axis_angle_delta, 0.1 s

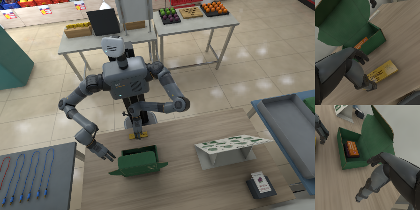R 457 -256 936, 0 0 -100, 78 63 0, 96, tips 16 -13 122, 29 106 124, 6 107 125, -13 40 67. L 327 -28 849, -1 1 -100, -99 10 1, 73, tips 16 -2 123, 28 -91 124, 6 -92 125, -13 -41 66. Base. Camera 846 36 1975, -54 12 -83, 26 96 -4

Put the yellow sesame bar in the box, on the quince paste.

right position: 0.0 0.0 0.0; thumb: 0.0 0.0 0.0; index: 0.0 0.0 -0.1; middle: 0.0 0.0 0.0; ring: 0.0 0.0 0.0
left position: 0.0 -0.1 -2.7; rotation: -0.30 0.64 -0.71 0.6; thumb: 0.0 0.0 0.0; index: 0.0 0.0 0.0; middle: 0.0 0.1 0.0; ring: 0.0 0.0 0.0
base: 0.0 0.0 0.0
